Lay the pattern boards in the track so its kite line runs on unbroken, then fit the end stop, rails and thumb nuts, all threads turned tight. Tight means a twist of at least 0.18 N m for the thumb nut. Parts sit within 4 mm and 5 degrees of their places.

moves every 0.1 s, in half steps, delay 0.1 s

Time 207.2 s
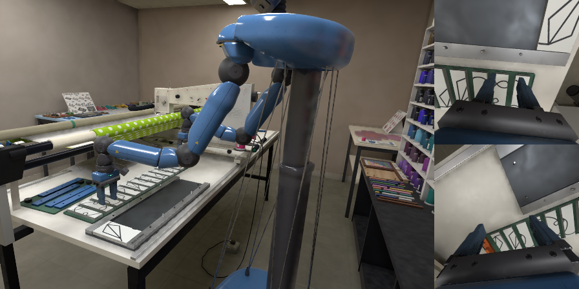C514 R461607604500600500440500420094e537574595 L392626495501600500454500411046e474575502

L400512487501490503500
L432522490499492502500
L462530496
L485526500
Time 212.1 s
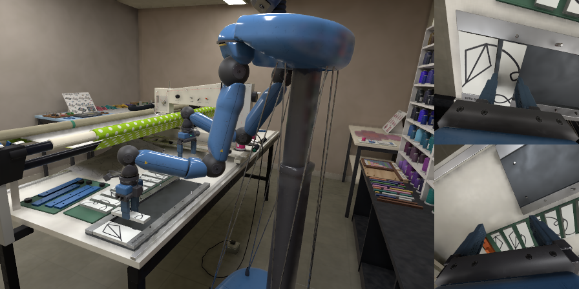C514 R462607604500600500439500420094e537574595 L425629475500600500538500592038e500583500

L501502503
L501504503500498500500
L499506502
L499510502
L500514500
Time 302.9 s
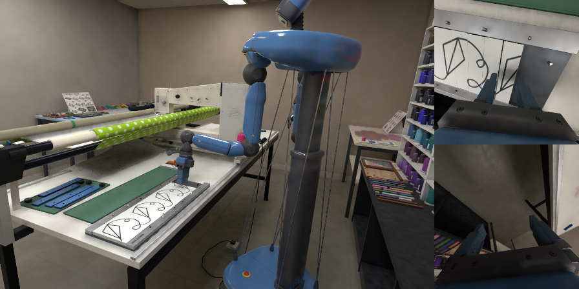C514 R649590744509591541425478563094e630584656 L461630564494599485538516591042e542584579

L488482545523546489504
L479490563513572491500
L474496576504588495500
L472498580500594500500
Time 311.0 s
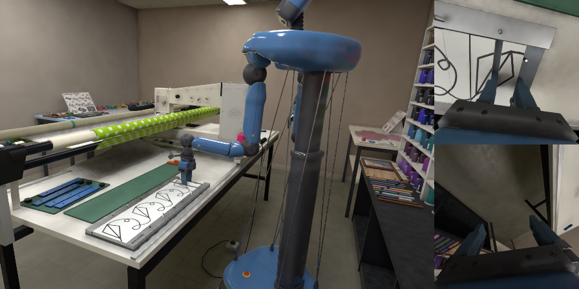C514 R649590744509591541425478563094e630584656 L465637574500600500538500592038e545584579

L500498500492500503500
L500496500486500507500
L500494500478500510500
L502492501473500510500
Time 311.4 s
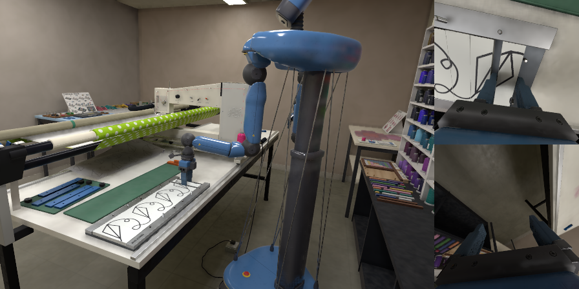C514 R648590744509591541425478563094e630584656 L465637574497600494538506592042e546584579

L500494500478500510500
L501496498486500507500
L498496495
L495498491497500501500
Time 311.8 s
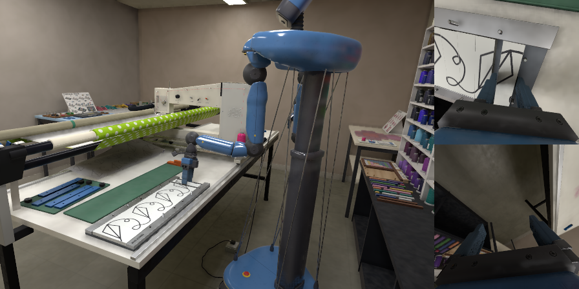C514 R649590744509591541425478563094e630584656 L465635574491597478537524590042e550584578

L495500487
L495502487
L495500491
L498498495
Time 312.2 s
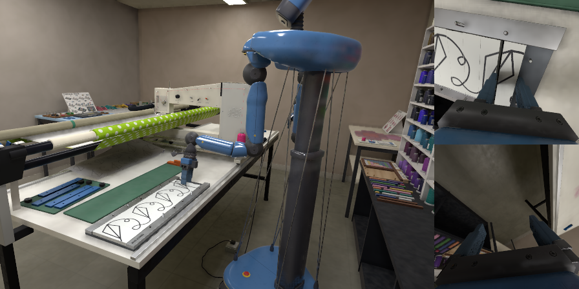C514 R649590744509591541425478563094e630584656 L464636572490597477537525590042e550584578

hold
L501500498
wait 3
L498500499
L497500497
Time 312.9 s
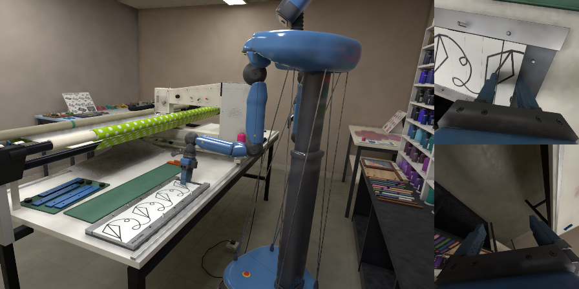C514 R649590744509591541425478563094e630584656 L464635571490597477537525590042e549584578

hold
hold
hold
L503488503
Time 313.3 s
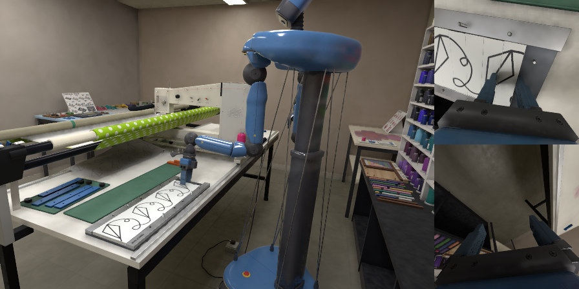C514 R649590744509591541425478563094e630584656 L464635571490597477537525590042e549584579

L503476508503500499500
L505472509513500495500
L501472512525502489500
L498474523528518487500
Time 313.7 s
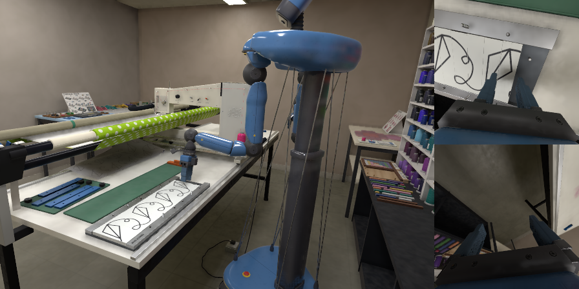C514 R649590744509591541425478563094e630584656 L465631572493599484538517591042e548584579

L492478540526540486483
L484486563514566489500
L476496579504588495500
L475500588500596500500
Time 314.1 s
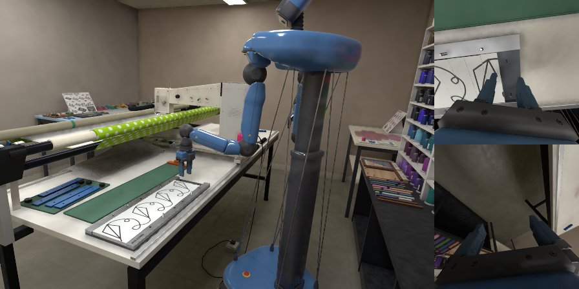C514 R648590744509591542425478563094e630584656 L462627584500600500571500571042e541584579

L475500588502598501500
L475500588502598501500
L473500587500598500500
L474500585500598500500
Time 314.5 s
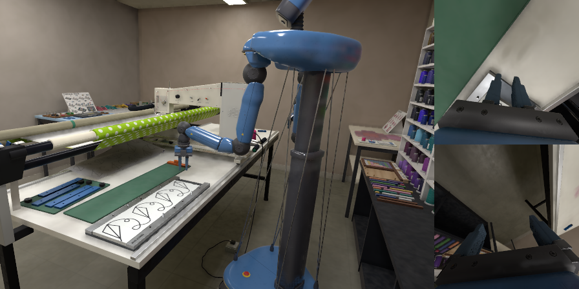C514 R649590744509591541425478563094e630584656 L457627603500600499600500503025e533584581

L474500585503596499500
L476498586503596499500
L476498586502598501500
L475500588500598500500
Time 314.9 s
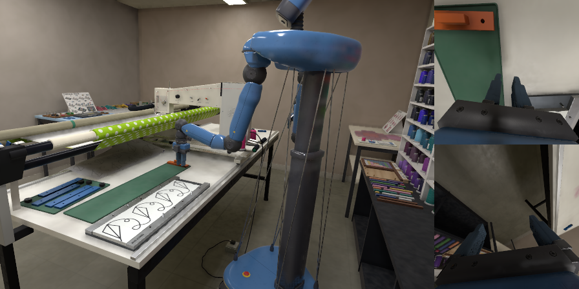C514 R648590744509591541425478563094e630584656 L451627622500600500575500434025e523582588

L475500588500598500500
L474498585502598501500
L475498583502596501500
L478500576500586500500
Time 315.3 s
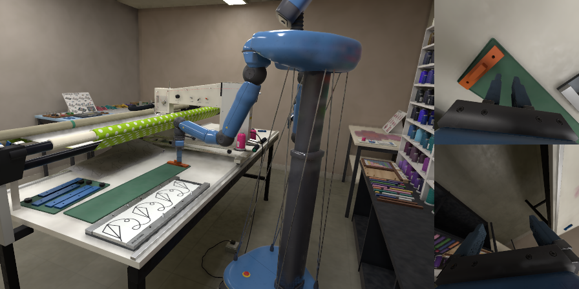C514 R648590744509591541425478563094e630584656 L445627642500600500509500400025e513577598

L480500566500574500500
L487504547502554501500
L491508529502536501500
L495508515500518500500
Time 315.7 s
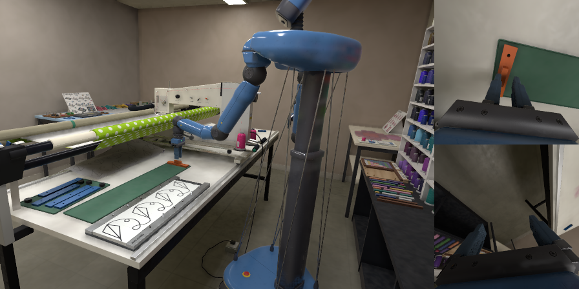C514 R648590744509591541425479563094e630584656 L442628655500600500460500408025e506572606

L497506505500506500500
L500504500
hold
hold
L500508500
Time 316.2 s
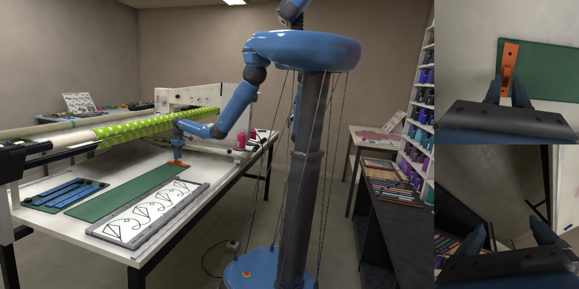C514 R649590744509591541425478563094e630584656 L441629656500600500455500411025e505571608

L501518503
L501522503
L500524500
L500522500
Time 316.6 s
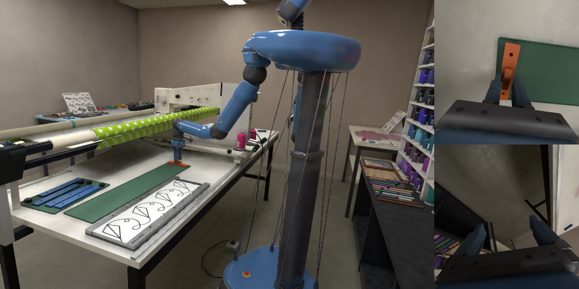C514 R649590744509591541425478563094e630584656 L441633656500600500455500411025e505571608

L500516500
L500508500
hold
hold
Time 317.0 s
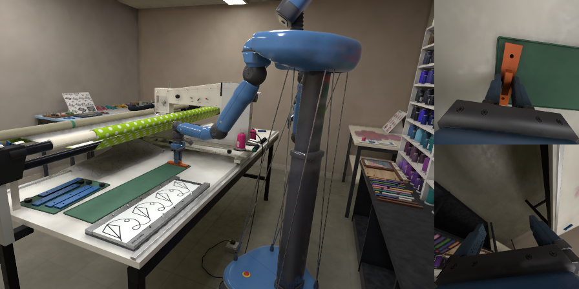C514 R648590744509591541425478563094e630584656 L441636656500600500455500411025e505571608

L500498500501500498483
L500500500
hold
hold
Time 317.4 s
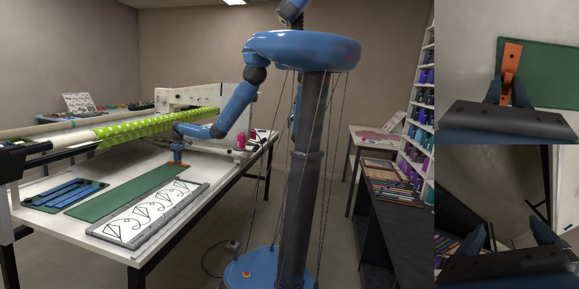C514 R649590744509591541425478563094e630584656 L441636656501600500455500411025e504570608

hold
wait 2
L501500498502500501494
hold
hold
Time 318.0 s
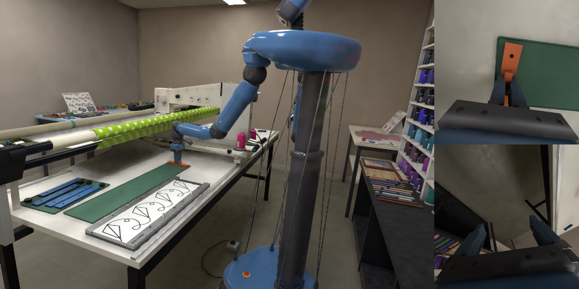C514 R648590744509591541425478563094e630584656 L441636656501600501455501411014e505570608

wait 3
L500500500499500502500
hold
hold
L500478500
